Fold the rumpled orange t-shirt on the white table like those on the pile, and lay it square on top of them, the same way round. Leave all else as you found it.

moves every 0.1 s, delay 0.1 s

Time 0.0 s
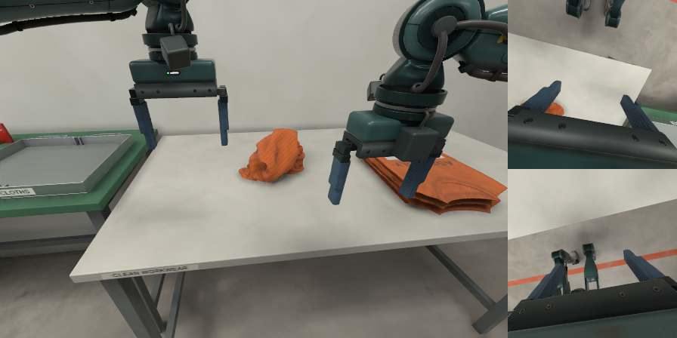C530 R547550314500600500599500512110e613508280 L473537334500600500401500488110e420495283 E493531

hold
R500498500 L500498500
R500494500e500494500 L500494500e500494500
R500489500e500488500 L500489500e500488500
R500484500e500483500 L500484500e500483500
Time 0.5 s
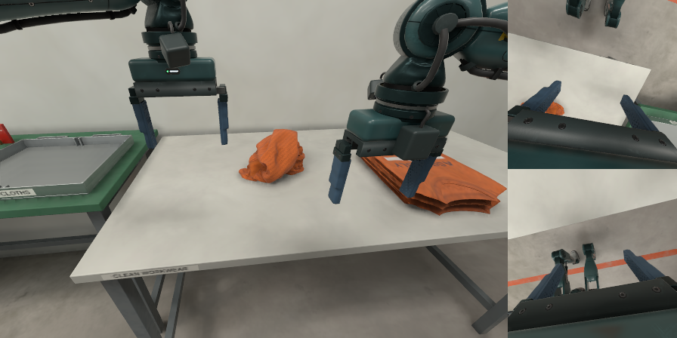C531 R547549314500600500599500512110e613509280 L473537334500600500401500488110e420496283 E493531

R500479500e500481500 L500479500e500481500
R500474500e499478500 L500474500e501478500
R500475500e499478500 L500475500e501478500
R500478500e500478500 L500478500e501478500
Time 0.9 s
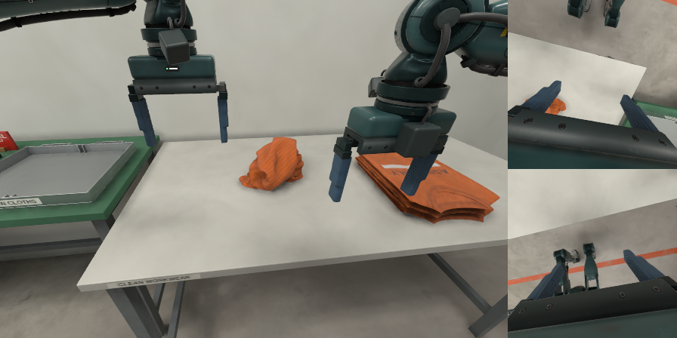C530 R547548314500600500599500512110e613509280 L473536334500600500401500488110e420496283 E493531

R500479500e500479500 L500479500e500479500
R500480500e500479500 L500479500e500479500
R500479500e500479500 L500479500e500479500
R500479500e500479500 L500479500e500479500
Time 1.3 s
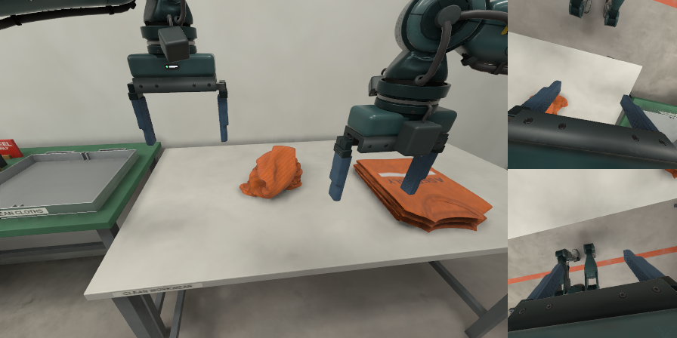C530 R547548314500600500599500512110e613509280 L473535334500600500401500488110e421496283 E493531

R500479500e500479500 L500479500e500479500
R500479500e500479500 L500479500e500479500
R500481500e500479500 L500481500e499479500
R500479500e500478500 L500479500e500478500
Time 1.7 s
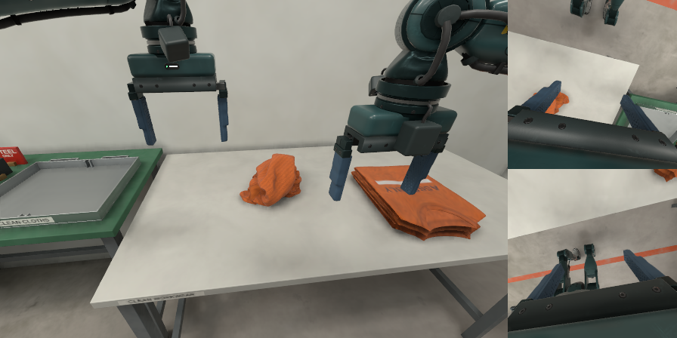C530 R547548314500600500599500512110e613509280 L473535334500600500401500488110e421496283 E493531

R500478500e500479500 L500479500e500479500
R500478500e500479500 L500479500e500479500
R500480500e500479500 L500479500e500479500
R500480500e500479500 L500480500e500479500
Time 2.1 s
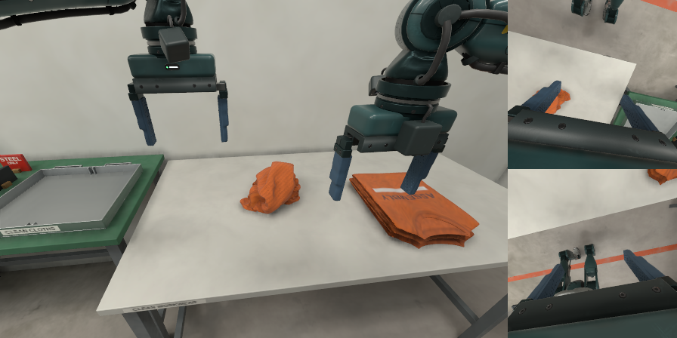C530 R547548314500600500599500512110e613509280 L473535334500600500401500488110e421496283 E493531

R500479500e500480500 L500479500e500480500
R500480500e500480500 L500480500e500480500
R500483500e500481500 L500482500e499480500
R500487500e501482500 L500487500e498481501
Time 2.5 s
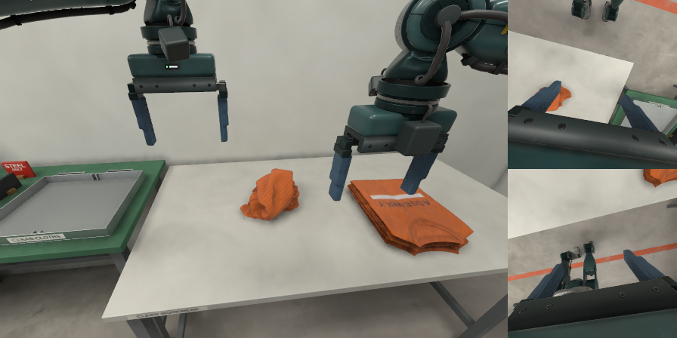C530 R547548314500600500599500512110e613509280 L473536334500600500401500488110e421496283 E493531

R500492500e501489500 L500493500e498489501
hold
hold
hold
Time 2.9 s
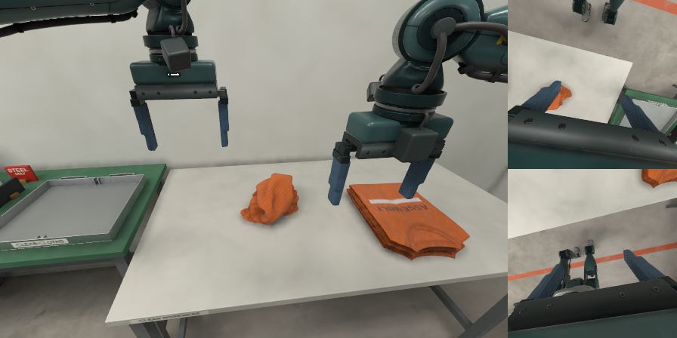C530 R547550314500600500599500512110e613508280 L473538334500600500401500488110e420495283 E493531

L500498500
hold
B502499500
B509495500
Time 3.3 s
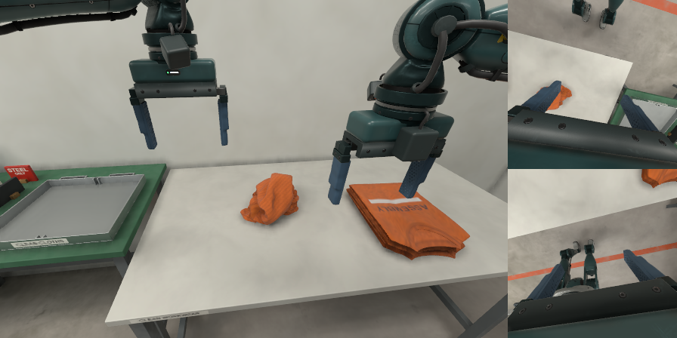C530 R547549314500600500599500512110e613508280 L473537334500600500401500488110e420495283 E493531

B521489500
B534483500
B545478501
B552474501
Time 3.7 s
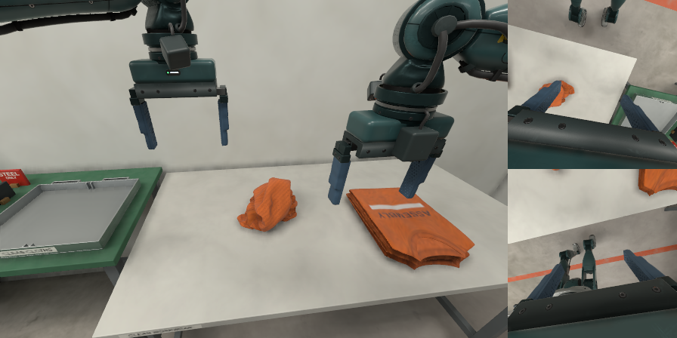C530 R547549314500600500599500512110e612508278 L473537334500600501401500488110e419495281 E493531

B556471501
B556471500
B554473500
B547476501
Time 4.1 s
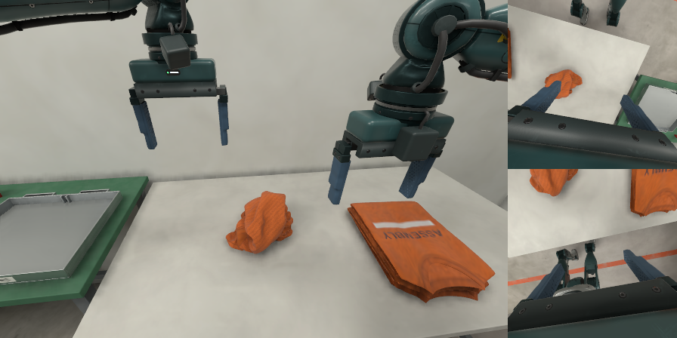C531 R547550314500600500599500512110e612508277 L473537334500600500401500488110e419495280 E493531

B538480501
B527486500
B515493500
hold
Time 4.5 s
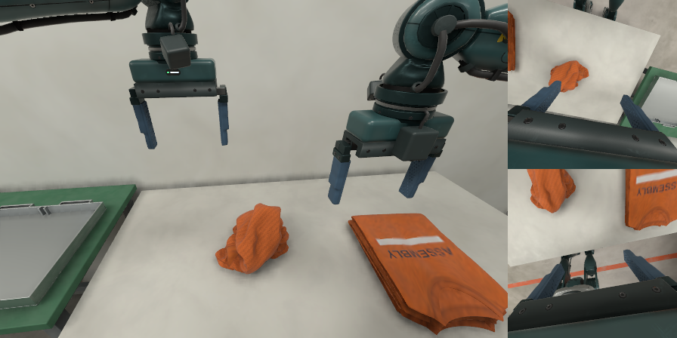C531 R547550314500600500599500512110e613508279 L473537334500600500401500488110e419495282 E493531

hold
hold
hold
hold
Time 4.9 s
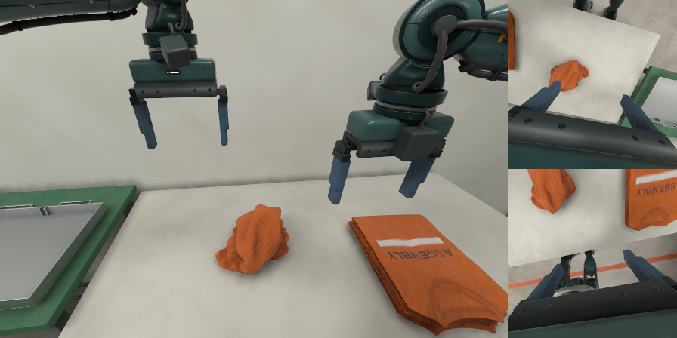C530 R547549314500600500599500512110e613508281 L473537334500600500401500488110e420495283 E493531

hold
hold
hold
hold
E498502
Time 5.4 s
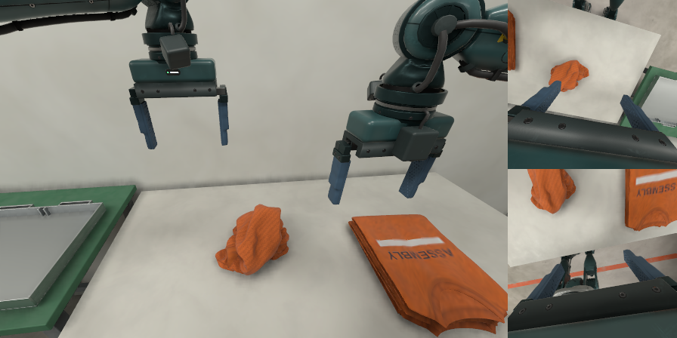C530 R547549314500600500599500512110e613508280 L473537334500600500401500488110e420495283 E493531

E487519
E468546
E450571
E444579
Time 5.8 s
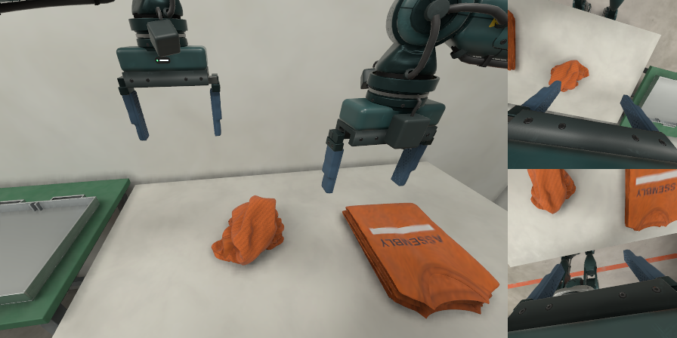C534 R543548316500600500599500516110e611507286 L468536334500600500401500483110e418494280 E490535

E455563
hold
hold
hold
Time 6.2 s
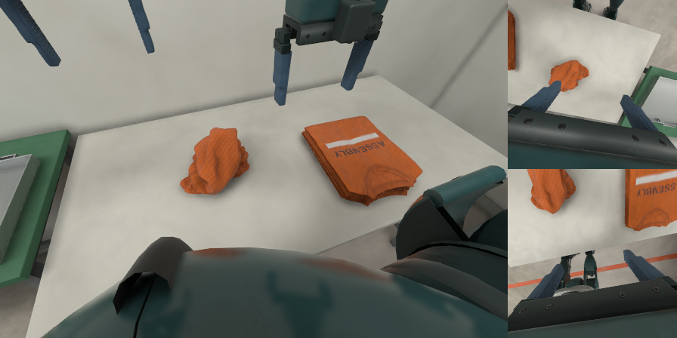C550 R526543326500600500594500534110e598501309 L449530329500600500406500465110e409488267 E479550

hold
hold
hold
L500502500
L499511501
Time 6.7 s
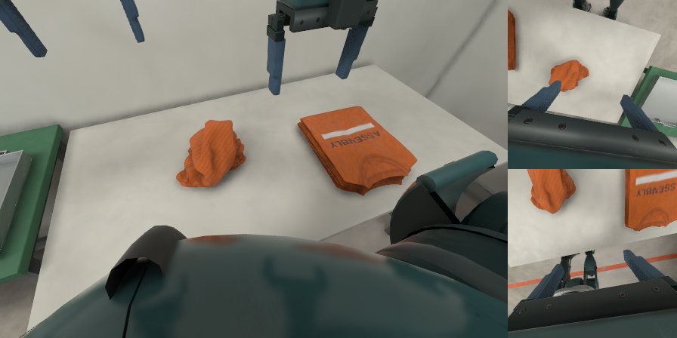C551 R524542327500600500593500537110e596501311 L447530328500600500407500463110e409488265 E478552

L499523502
L498536503
L498545503500500500496
L497549503e490516505
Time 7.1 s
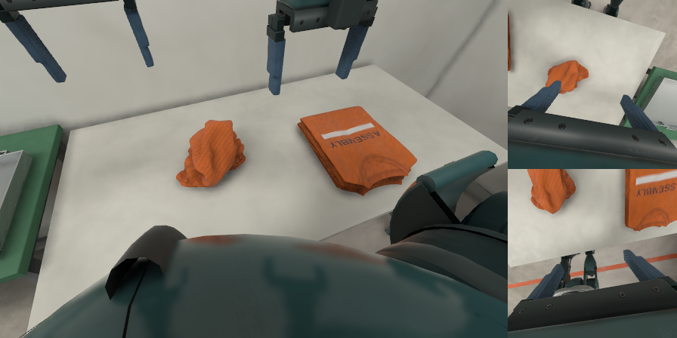C551 R524542327500600500593500537110e596501311 L446541329500600500407500463110e406491266 E478552

L498549504e492516506
L498549504e493519508
L498548504e494519508
L497549504e495520508
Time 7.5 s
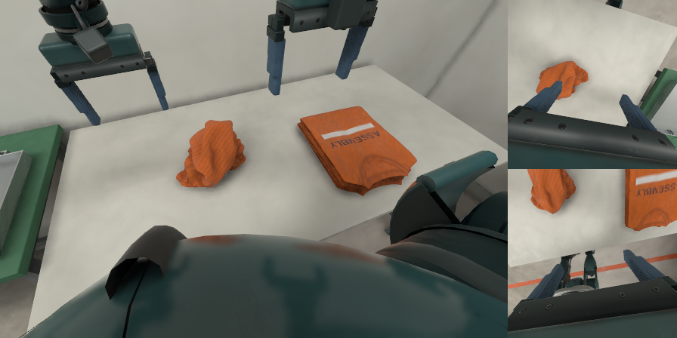C551 R524542327500600500593500537110e596501311 L445562330499600500407499463106e403499269 E478552

L498549504500500499496e497520509
L498549503
L498548503500500500495
L498548504
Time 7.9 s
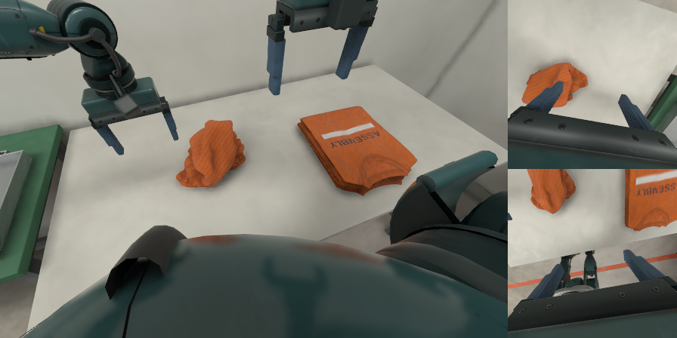C551 R524542327500600500593500537110e596501311 L444583332500600500407500463101e401508273 E478552

L498550504
L498549504
L497547504e504524509
L498537503e504519507
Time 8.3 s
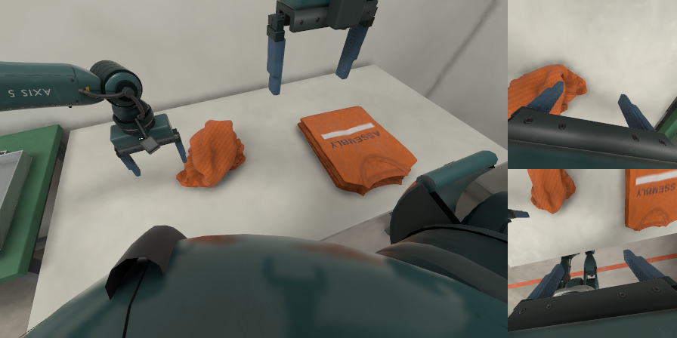C551 R524542327500600500593500537110e596501311 L443604333500600499407499463101e402519278 E478552

L499525502501500500497e502513504
L499512501e501506502
L500504500
hold
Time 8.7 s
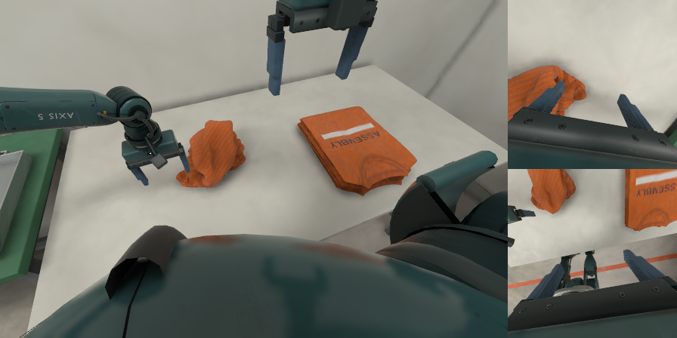C551 R524542327500600500593500537110e596501311 L443614334500600500407500463098e403525280 E478552

hold
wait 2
L498500501499497499500
L497500502499492498500
L496500503498487497500
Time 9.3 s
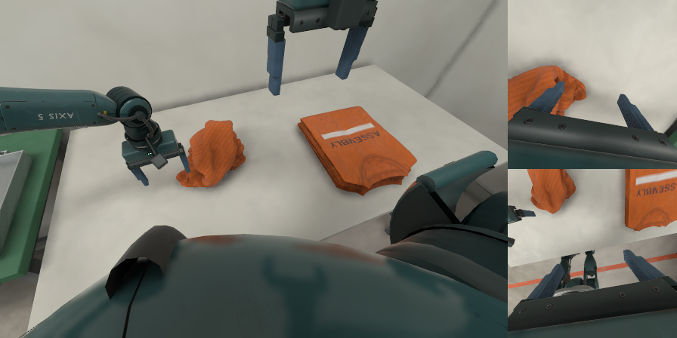C551 R524542327500600500593500537110e596501311 L443614334500600500407500462098e403525280 E478552

L495501503498484496500
L495501504498483496500
L496501504498483496500
L496501505498483496500
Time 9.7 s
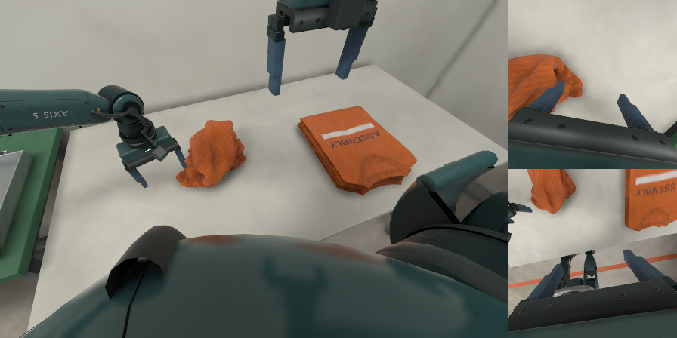C551 R524542327500600500593500537110e596501311 L441614336505600498418503443098e402527279 E478552

L496501504498483495500
L497501504498483495500
L497502505498483496500
L497503505498483496500
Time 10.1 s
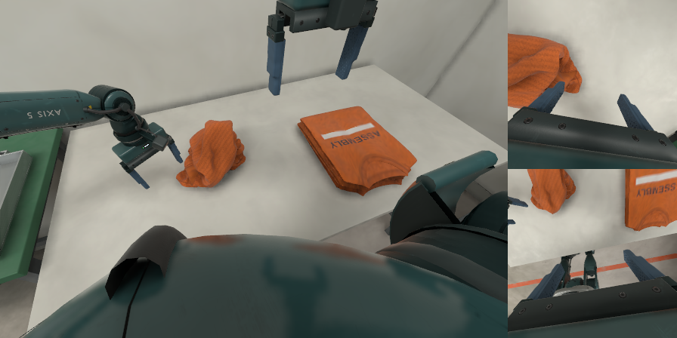C551 R524542327500600500593500537110e596501311 L439614337513599497435506424098e400529278 E478552

L498503504498483496503
L498503504498483496500e499500499
L498503505498483496500e500500500
L498503505498483496500e499503500
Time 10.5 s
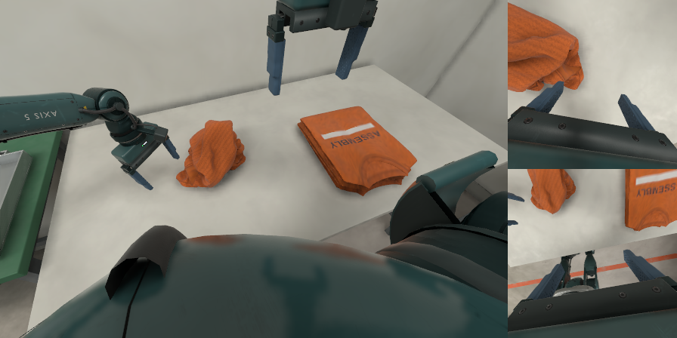C551 R524542327500600500593500537110e596501311 L438616339519598498457507410101e399531278 E478552

L499504505498483496500e498506499
L499504505498483496500
L499505505497483496500
L499505505498483496500
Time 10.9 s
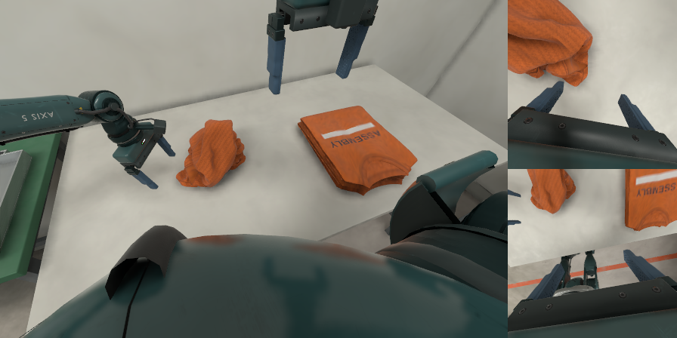C551 R524542327500600500593500537110e596501311 L438617341524597501478506403101e399532278 E478552

L499506505498483496500
L498507505498483496500
L499507505498483496500
L500509505498484496500
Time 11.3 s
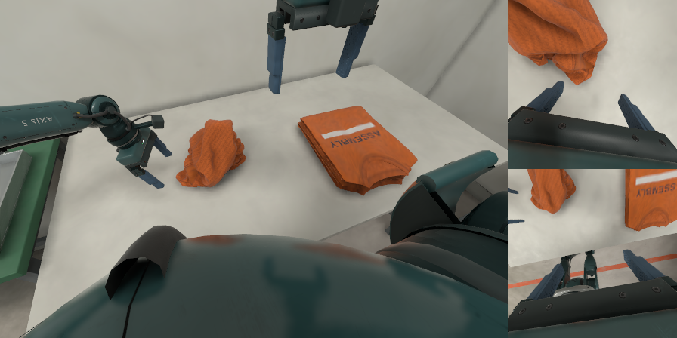C551 R524541327500600500593500537110e596500311 L437619343529596504504503400101e398535277 E478552

L501512506498485496500
L508525508499490498500
L514537510
L515537508500500500500
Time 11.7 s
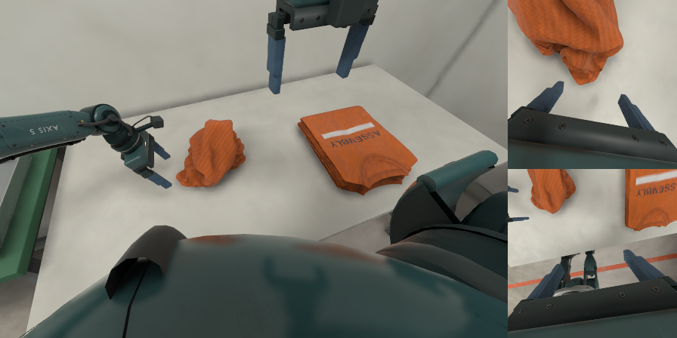C551 R524541327500600500593500537110e596500312 L438625346533594509527499404101e399539278 E478552

L511526506
L506516503
L503511501
L501509501
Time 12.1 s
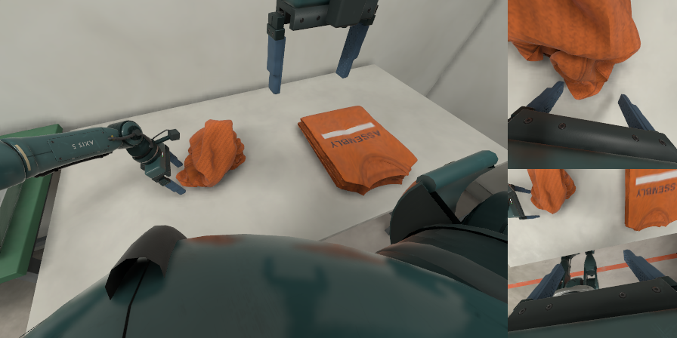C551 R524541327500600500593500537110e596500311 L443637349533594509527499404101e406549281 E478552

L501509501
hold
hold
L500500500
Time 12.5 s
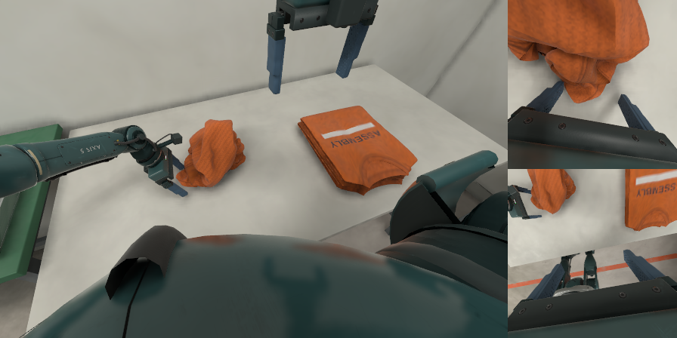C551 R524541327500600500593500537110e596500311 L443641349533594509527499404101e408551282 E478552

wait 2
L501502500
L501503500
L502504501
L502504501
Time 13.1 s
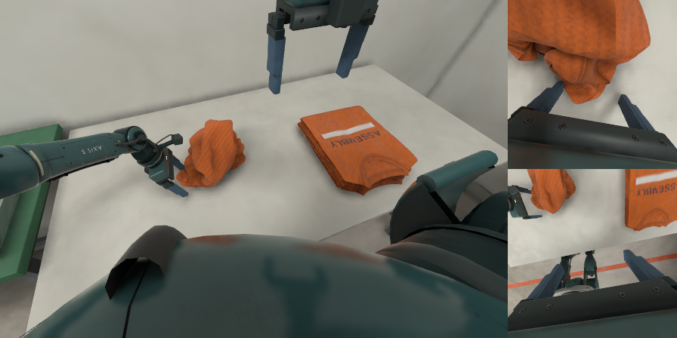C551 R524541327500600500593500537110e596500311 L444641349533594509527500404101e408552282 E478552

hold
hold
hold
L500501500
L500502500
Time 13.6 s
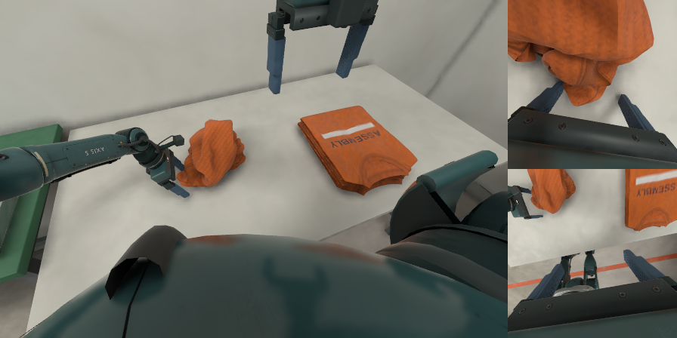C551 R524541327500600500593500537110e596500311 L444642349533594509527500404101e409553282 E478552

L501503501
L501503501
L501504500
hold
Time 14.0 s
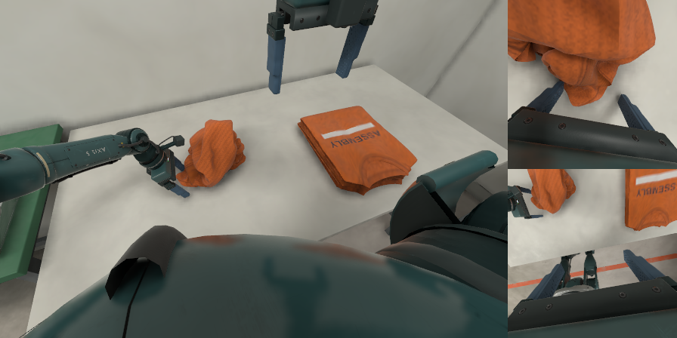C551 R524541327500600500593500537110e596500312 L444643350533594509527500404100e409553282 E478552

hold
L500502500499500499488
L500502500499500499477
hold
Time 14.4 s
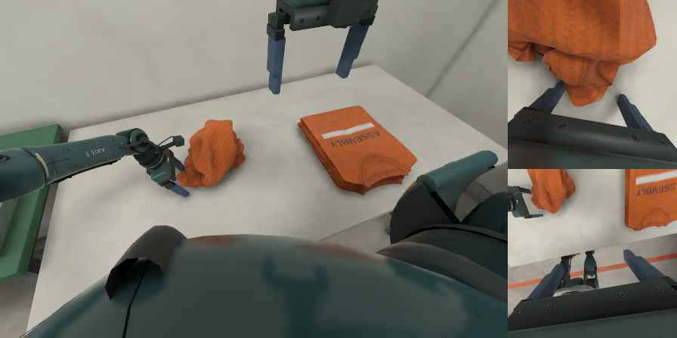C551 R524541327500600500593500537110e596500311 L444643350533594510528501404092e409553282 E478552

hold
hold
L501501497499500500488
hold
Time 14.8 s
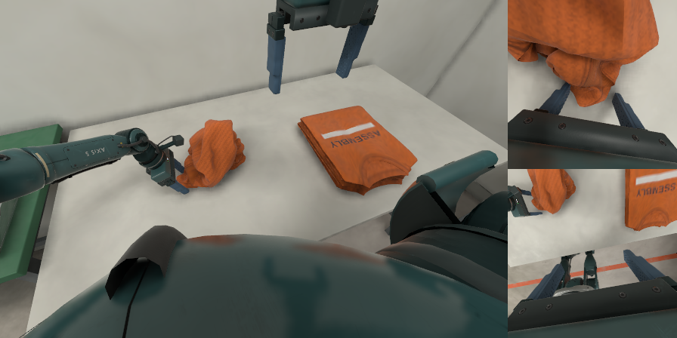C551 R524541327500600500593500537110e596500311 L444643350533594510528501404074e409553282 E478552

L501501498
hold
hold
L501501499499501500489
hold
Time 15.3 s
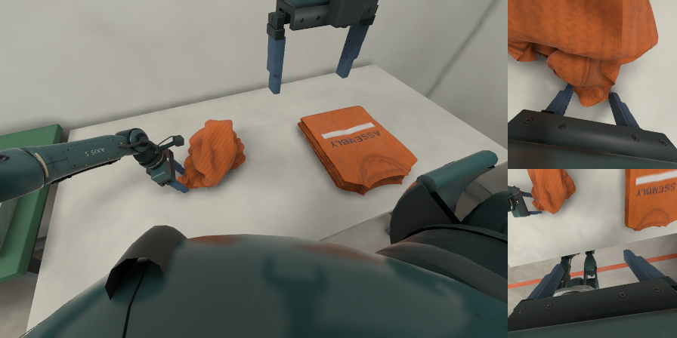C551 R524541327500600500593500537110e596500311 L444643350533594510528500404066e409553282 E478552

hold
L501502499500500500497
hold
hold
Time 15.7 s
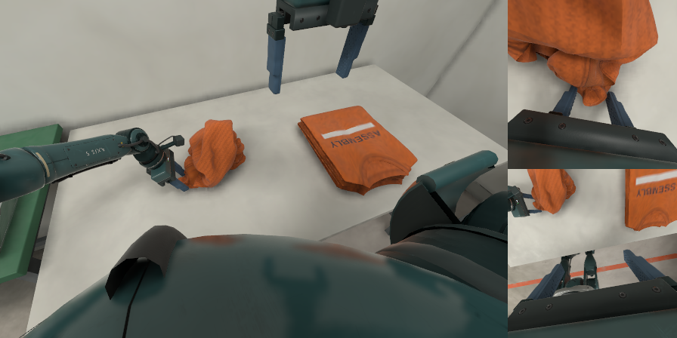C551 R524541327500600500593500537110e596500311 L444643350533594510527500404053e409553282 E478552

L501501499499500499500
L501501499499500499490
hold
hold
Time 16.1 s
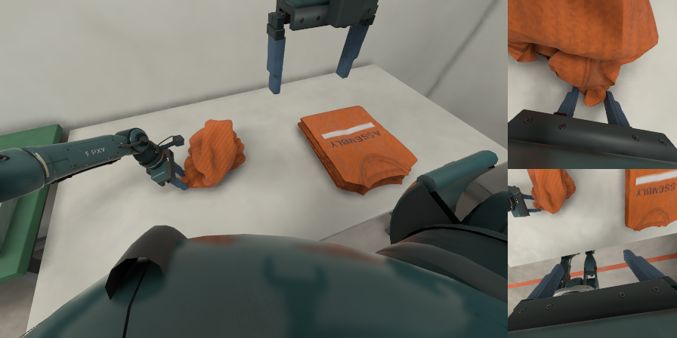C551 R524541327500600500593500537110e596500311 L444643350533594510528500404044e409553282 E478552

hold
L500502499499500500490
hold
L501501498499500500497
hold
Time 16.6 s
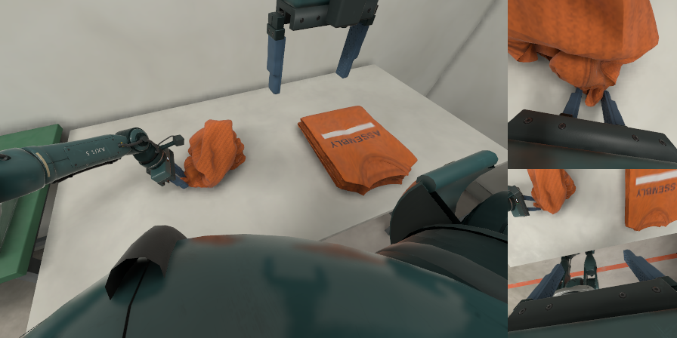C551 R524541327500600500593500537110e596500311 L444643350533594509528500404034e409553282 E478552

hold
hold
L500502499500500500490
hold
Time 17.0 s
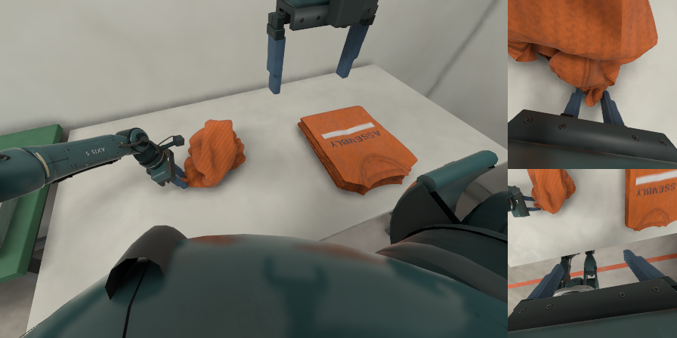C551 R524541327500600500593500537110e596500311 L444643349533594509528500404033e409553282 E478552

L501501499499500500497
hold
hold
hold
L500501499500500499490
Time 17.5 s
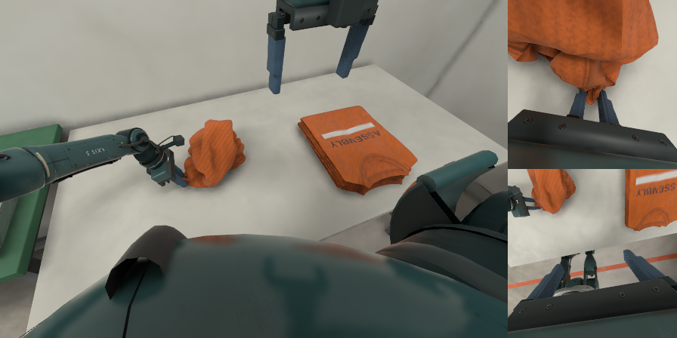C551 R524541327500600500593500537110e596500311 L444643350533594509528500404022e409553282 E478552

hold
L500501499499500500497
hold
hold
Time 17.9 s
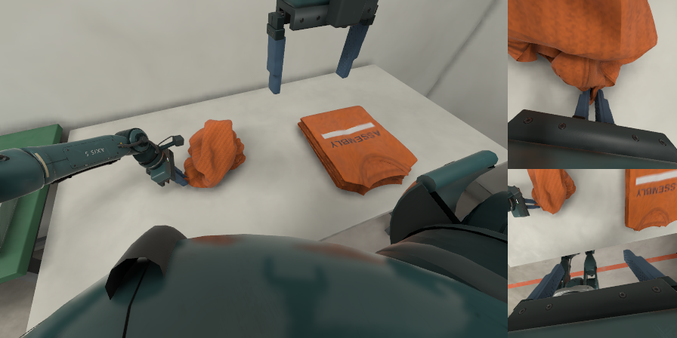C551 R524541327500600500593500537110e596500311 L444643349533594509528500404011e409553282 E478552

hold
L500501499500500500494
L500501499500500500494
hold
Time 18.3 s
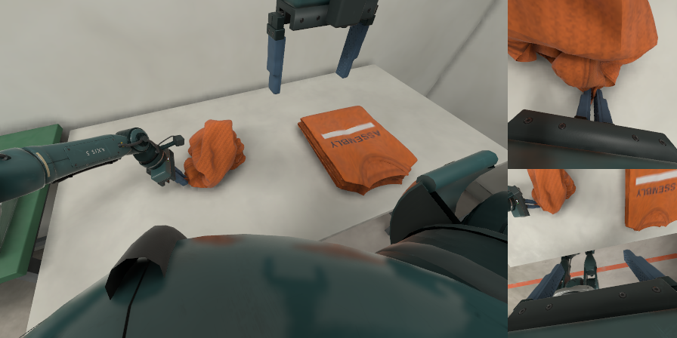C551 R524541327500600500593500537110e596500311 L444643349533594509528500404006e409553282 E478552

hold
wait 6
L498491498
L496480495e489480498
L492466495500500500490
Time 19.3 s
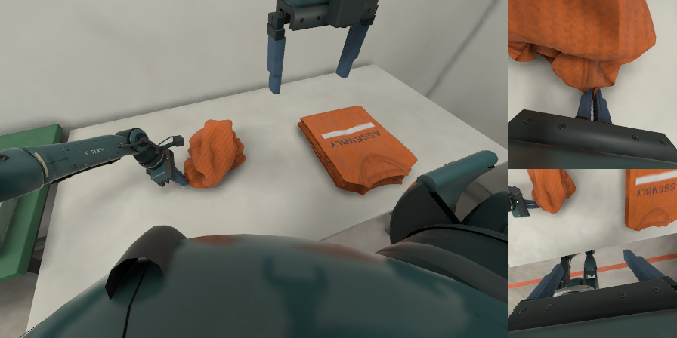C551 R524541327500600500593500537110e596500311 L444642349533594509528499404006e408552282 E478552

L491458493
L493454493500501500500
L496454494
L499453495501499497500
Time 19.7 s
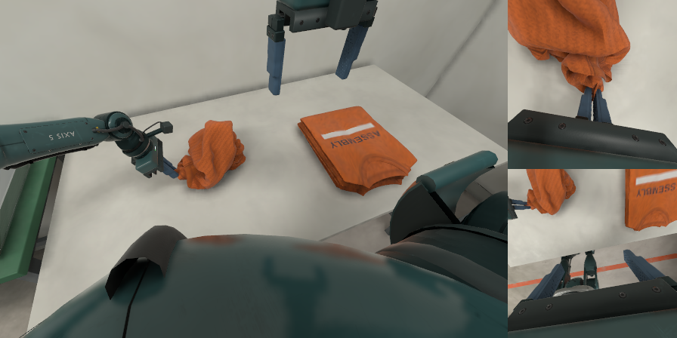C551 R524542327500600500593500537110e596501311 L441628346533594509528500404006e400539279 E478552

L501452497502497493500
L502453498503496492500e484478484
L503452499503496492500e486477483
L503452499504496492500
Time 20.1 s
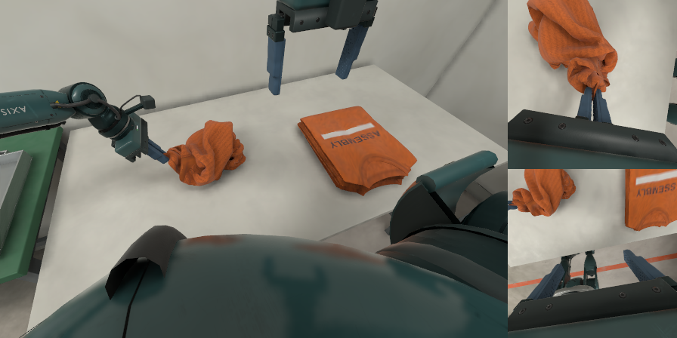C551 R524542327500600500593500537110e596501311 L441606345539591514531501405006e393528273 E478552

L503452499503496491500
L503453499503496491500
L503453499503496492500
L502452499504496492500
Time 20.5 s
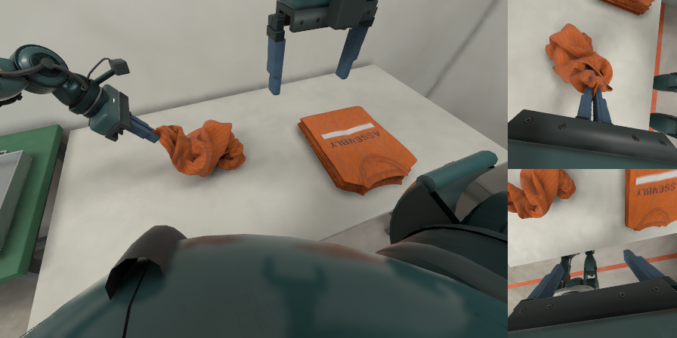C551 R524542327500600500593500537110e596501311 L442586344549585521537501407006e388521266 E478552

L502452499504496492500e493485485
L502452499503496492500
L503452500503495492500
L503452500503496492500
